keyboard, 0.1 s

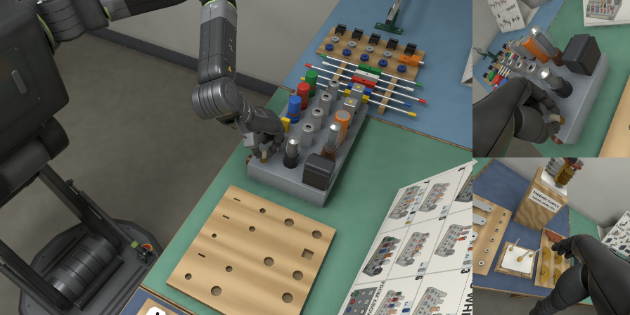R -329 560 100, 0 100 0, 72 0 -70, 96, tips 15 -12 123, 21 106 124, 4 106 125, -13 107 122, -28 104 102. L 59 735 627, 0 100 1, -89 0 -46, 1, tips 12 -34 125, 21 -56 126, 7 -44 72, -10 -41 64, -22 -41 58. Base. Camera 807, 0 77 64, 100 1 0

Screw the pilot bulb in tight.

L> x1 index 1 1 0
